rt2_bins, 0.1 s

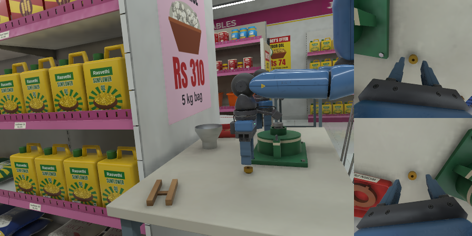R 379 -202 901, 0 0 -100, -57 82 0, 66. L 383 197 888, 0 0 -100, -1 100 0, 44. Base. Camera 246 954 1140, 43 -89 -14, -90 -42 -9

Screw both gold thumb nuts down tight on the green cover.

0 128 128 127 128 128 128 76 128 128 128 128 128 128 136 128 128 128
